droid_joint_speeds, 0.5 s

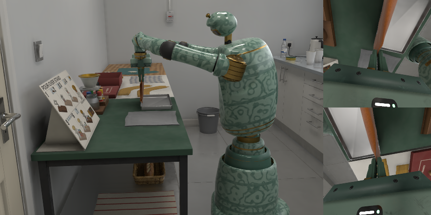R joints 112 27 -81 61 139 -132 -20, 641 -224 173, -1 0 -100, 98 22 -1, 4. L joints 121 -1 -98 54 147 -115 14, 598 -7 170, -1 1 -100, -98 -21 0, 4. Torso joints 208. Base. Camera 202 1802 492, 15 -96 -25, -99 -15 -2

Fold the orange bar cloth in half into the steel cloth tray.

[-0.25, 0.32, 0.05, 0.65, -0.30, 0.32, 0.11, 0.98, -0.12, 0.19, -0.05, 0.61, -0.35, 0.36, 0.20, 0.96, 0.000, 0.000, 0.000, 0.000]
